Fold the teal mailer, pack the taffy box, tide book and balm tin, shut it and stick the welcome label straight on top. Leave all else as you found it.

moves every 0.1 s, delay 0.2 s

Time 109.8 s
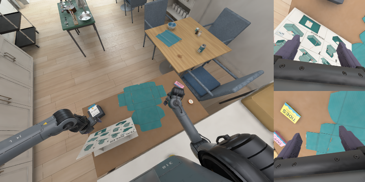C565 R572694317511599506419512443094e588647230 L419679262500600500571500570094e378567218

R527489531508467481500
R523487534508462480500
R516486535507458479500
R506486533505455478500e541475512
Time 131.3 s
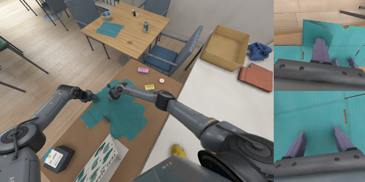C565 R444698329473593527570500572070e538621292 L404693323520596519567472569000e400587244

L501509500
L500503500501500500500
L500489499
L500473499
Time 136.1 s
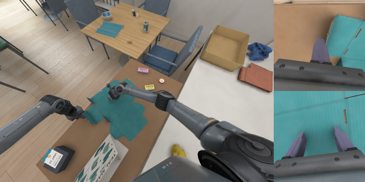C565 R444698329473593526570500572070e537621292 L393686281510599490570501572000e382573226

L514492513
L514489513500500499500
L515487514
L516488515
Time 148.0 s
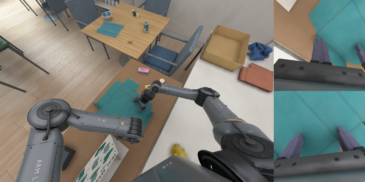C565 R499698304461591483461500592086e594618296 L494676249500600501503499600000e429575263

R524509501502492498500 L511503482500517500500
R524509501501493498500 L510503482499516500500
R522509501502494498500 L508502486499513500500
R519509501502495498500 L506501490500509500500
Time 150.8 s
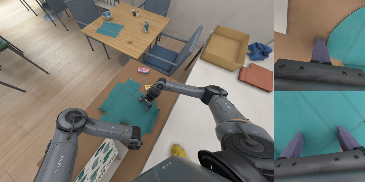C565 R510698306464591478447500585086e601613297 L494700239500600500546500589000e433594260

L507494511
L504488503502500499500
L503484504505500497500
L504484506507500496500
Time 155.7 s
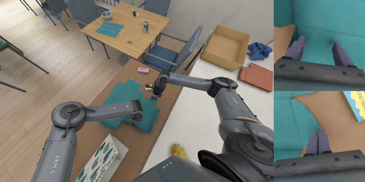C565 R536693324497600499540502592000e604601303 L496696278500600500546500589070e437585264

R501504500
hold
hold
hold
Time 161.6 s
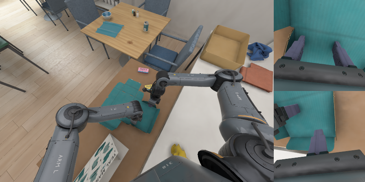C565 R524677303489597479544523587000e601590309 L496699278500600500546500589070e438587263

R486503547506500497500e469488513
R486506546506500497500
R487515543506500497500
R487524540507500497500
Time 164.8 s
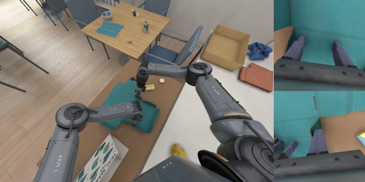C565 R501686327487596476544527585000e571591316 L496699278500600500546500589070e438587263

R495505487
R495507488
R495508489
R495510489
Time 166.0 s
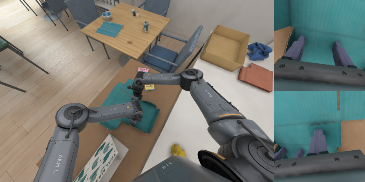C565 R494698314487596476544527586000e567599314 L496699278500600500546500589070e438587263

R501462500
R502463501
R501478500
R501493499
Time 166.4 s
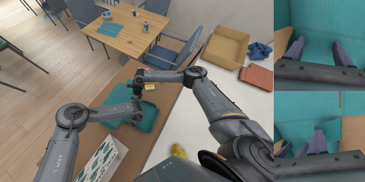C565 R494687314487596476544527586000e570594315 L496699278500600500546500589070e438587263

R501500499
hold
hold
hold
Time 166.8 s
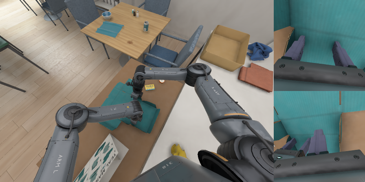C565 R494681314487596476544527586000e571591316 L496699278500600500546500589070e438587263

R501500500 L501508500
R501498500 L501498500
R501496500 L501486500
R500496500 L500468500
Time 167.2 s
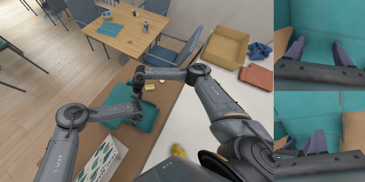C565 R494681314487596476544527586000e571592316 L496699278500600500546500589070e438587263

L499457501
L499454500e491469503
L500456499e492469502
L500465500e495477501
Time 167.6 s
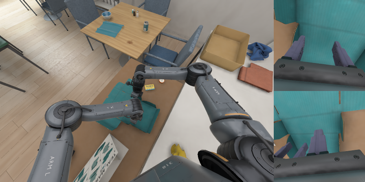C565 R494680314487596476544527585000e571591316 L496687279500600501546499589070e435580264

R500501500 L500476500e496484500
L501489500
L500497500
hold
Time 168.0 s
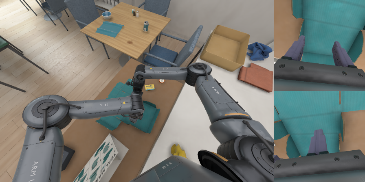C565 R494680314487596476544527585000e571591316 L496671278500600501546499589070e432569265

hold
B500500501
B502501510
B507502525
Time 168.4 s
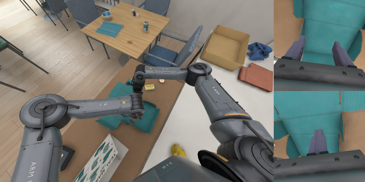C565 R494680314487596476544527586000e571591316 L496670278500600501546500589070e432568265

B512504541
B515506554
B516507562
B517507565
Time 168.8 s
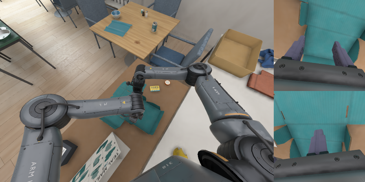C565 R494680314487596476544527586000e574591315 L496670278500600501546500589070e434568266

B516506562
B514505553
B511504540
B507502525
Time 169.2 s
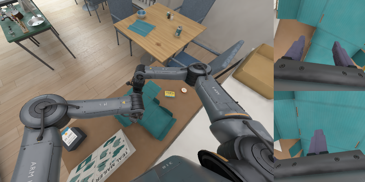C565 R494680314487596476544527586000e574591315 L496670279500600501546500589070e434568266

L502501499
hold
hold
hold
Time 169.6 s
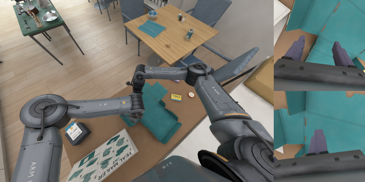C565 R494680314487596476544527586000e571591317 L496670278500600500546500589070e432568265

hold
hold
hold
R507502510501502499500 L502504507501493498500
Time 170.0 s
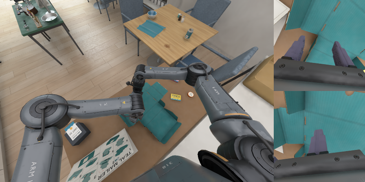C565 R494680314487596476544527586000e571591316 L496670278500600500546500589070e432568265

R515504521502504498500 L504508515503486496500
R523505532504506496500 L507511522504479495500
R528507539505507495500 L508514527504474493500
R530508542505508496500 L508515529504472491500
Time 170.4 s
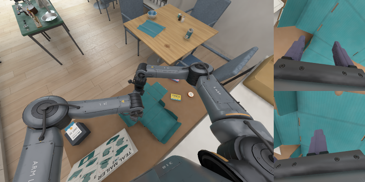C565 R499681320488597479548524584000e573590317 L497672283503600504532496595070e431571264

R530508542505509496500 L508515529503472491500
R530507542505508496500 L509515529503473490500
R530507542505508496500 L509515530502473489500e497521494
R530508542506508496500 L507516529501473489500e499521494
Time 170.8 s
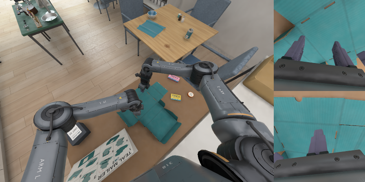C565 R512685338493599487560515579000e577589317 L501679296513598512489490599070e429580263

R530510541506508496500 L508517528501473488500e500524493
R529514540506508496500 L508519526500473487500
R526518536505508497500 L507520523500475488500
R517520524504505498500 L504520516500485493500
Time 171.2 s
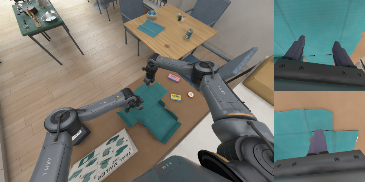C565 R525689357498600496570505571000e577588317 L505687308523595521448494585070e429590260

R508518511 L503518509500495497500
R502511504 L502510504
R500504501
hold
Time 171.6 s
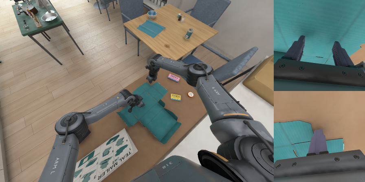C565 R532696366500600500574500567000e573591316 L507695315528593525432500573070e432599257

hold
hold
hold
R499505500 L500504500
R499508501 L500508500
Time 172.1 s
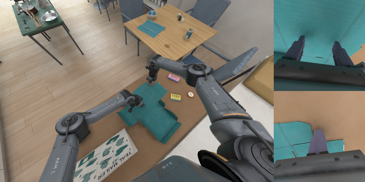C565 R532697366500600500574500567000e572592316 L507695315528593525432500574070e432600257

R499506500 L500509500
R499502500500499500500 L500507501
R499502500 L500506501
R499503499 L500508500
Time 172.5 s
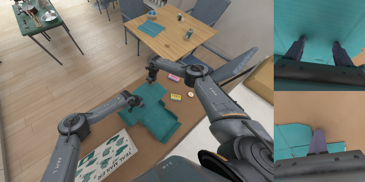C565 R531699366500600500574500567000e570593316 L507698315528593525432500574070e433601257

R495503495 L500509500
R492500492
R493495493
R496489494499500501500
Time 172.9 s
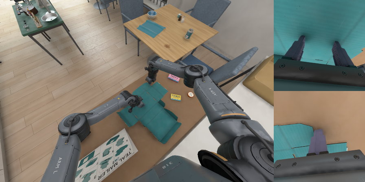C565 R530700365500600501573499568000e570594315 L507698315528593525432500574070e433602256

R494484493
R493483492
R491483490
R490484489
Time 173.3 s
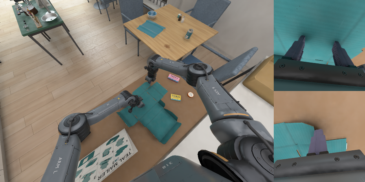C565 R529694365501600501574498567000e572591316 L507698315527593525432500574070e433602256

R489488488
R489491488
R488494487
R487497486
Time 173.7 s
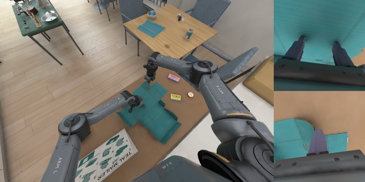C565 R526687362501600501574499567000e575588317 L507698315527593525432500574070e433602256

R486500485
R487500487
R488499488
R488499488
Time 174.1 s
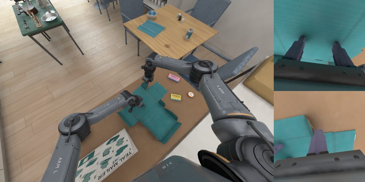C565 R521685357500600501574500568000e575587317 L507698315528593525432500574070e433602257

R489501489
R490502490
R490502490
R490503490
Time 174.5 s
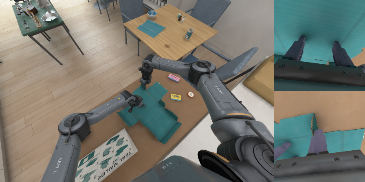C565 R515685352500600500574500568000e574588317 L507698315528593525432500574070e433602257

R491505490
R491507491
R492508492
R492509492
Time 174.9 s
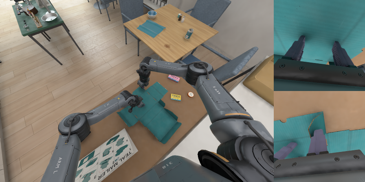C565 R511687348500600500574500568000e571589317 L507698315528593525432500574070e433602257

R491514491
R491519491
R494521493
R497519497
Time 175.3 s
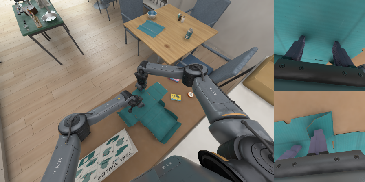C565 R507693344500600500574500568000e568592316 L507698315528593525432500574070e433602257

R499512499
R500504499
R500490499
R500472499
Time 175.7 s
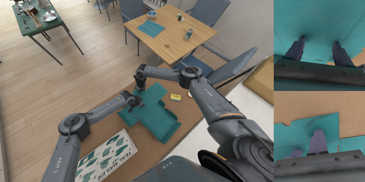C565 R505697343500600500573500568000e565596315 L507698315528593525432500574070e433602257

R501460501
R501462501
R500477500
hold
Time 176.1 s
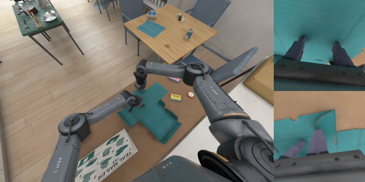C565 R505685343500600501574500568000e568591317 L507698315528593525432500574070e433602257

hold
R501500500
hold
R501500500
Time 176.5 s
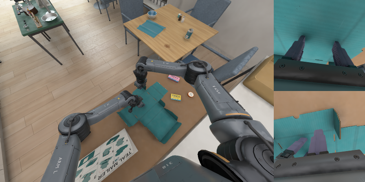C565 R505681343500600500574500568000e569588317 L507698315528593525432500574070e433602257

hold
R502501500
hold
R501500500
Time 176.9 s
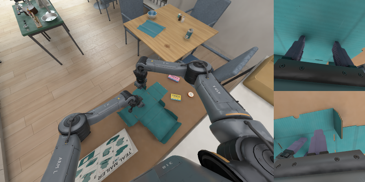C565 R505681343500600500574500568000e569588317 L507698315528593525432500574070e433602257

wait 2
R500488500e500486504
R500476500500501500540e501476506
R499469501500507500540e500473506
R499471500499514500540e499472505
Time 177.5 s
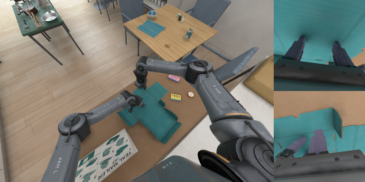C565 R505679342500600500574500568000e570586318 L507698315528593525432500574070e433601257

R498482500499522500540e495477504
R498496501499529500540e494487502
R498507500500531500540
R499512500500532500540
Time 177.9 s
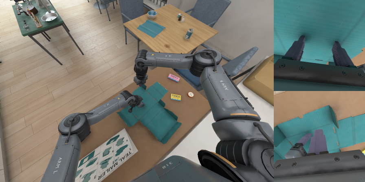C565 R505668343500600500586500551000e570574320 L507698315528593525432500574070e433602257

R501515500499532499540
R501514501500532500540
R502514502500532500540
R503514503500532500540
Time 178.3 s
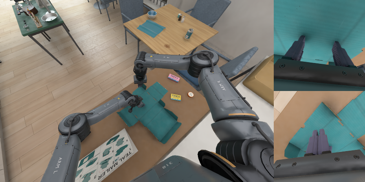C565 R504672343500600500600500504012e568577320 L507698315528593525432500574070e433602257

R505513504500532500540
R508511505500532500534
R512510508500530500500
R515511511500526500500
